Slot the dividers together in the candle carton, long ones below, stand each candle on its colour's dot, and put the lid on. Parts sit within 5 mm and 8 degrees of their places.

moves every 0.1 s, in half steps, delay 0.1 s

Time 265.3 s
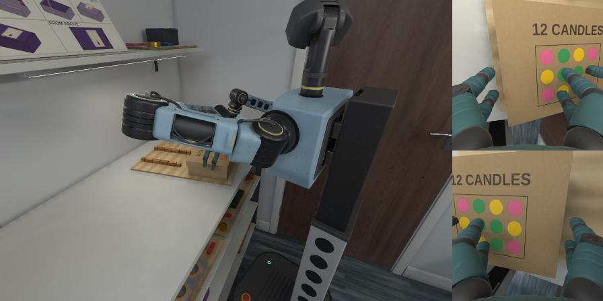C529 R494609479469594485519522596112t519434631i519565632m481565632r481434631e579585511 L484609440483592536532471590089t519553631i519448631m481448632r481553632e452538360

R502434500m500501499 L501432498i500499500
R501444498 L501444498e509472487
R501462498 L502464500
R501480498
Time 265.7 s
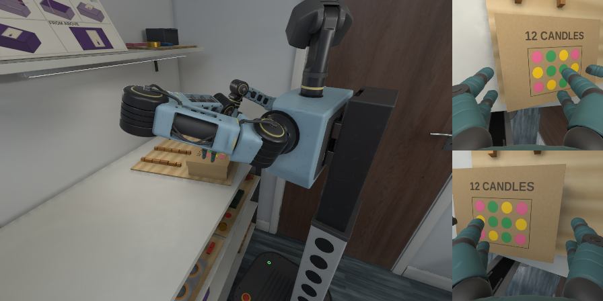C529 R494600479469594485519522596112t519434631i519566631m481566631r481434631e576582512 L484600440483592536532471590090t519553631i519447631m481447631r481553632e453533357

L502492500
hold
hold
hold
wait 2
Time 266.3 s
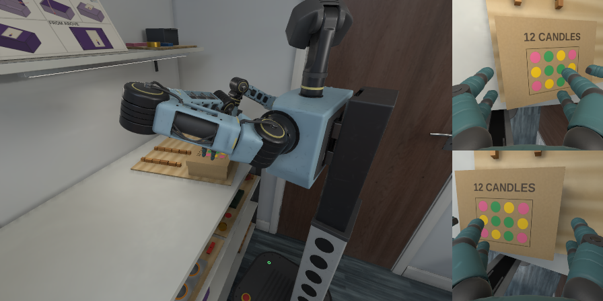C529 R494599479469594485519522596112t519434631i519566631m481566631r481434631e575582512 L484599440483592535532471590090t519553631i519447631m481447631r481553632e453533357

R502500500
hold
hold
R504500499
L502498500
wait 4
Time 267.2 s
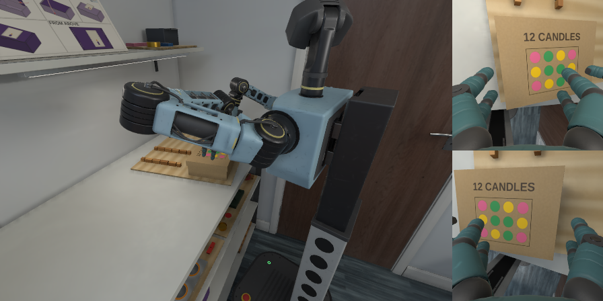C529 R495599479469594485519522596112t519434631i519566631m481566631r481434631e576582512 L484599440483592535532471590090t519553631i519447631m481447631r481553632e453533357

hold
hold
hold
hold
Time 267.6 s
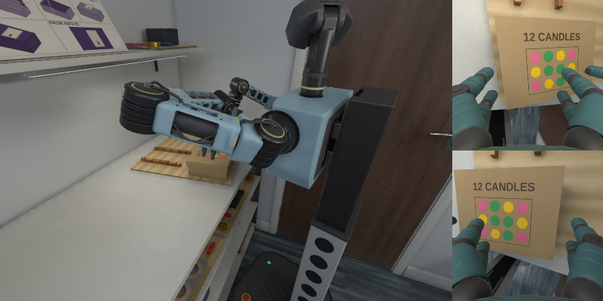C529 R495599479469594485519522596112t519434631i519566631m481566631r481434631e576582512 L484599440483592535532471590090t519553631i519447631m481447631r481553632e453533357

hold
hold
hold
hold
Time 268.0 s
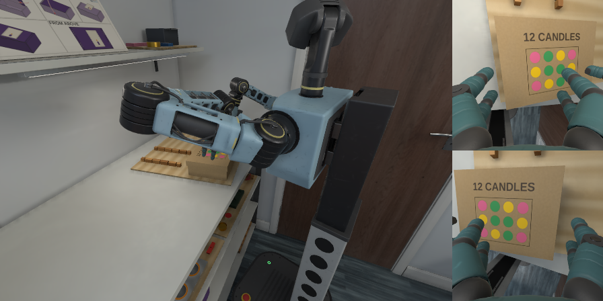C529 R495599479469594485519522596112t519434631i519566631m481566631r481434631e576582512 L484599440483592535532471590090t519553631i519447631m481447631r481553632e453533357

done
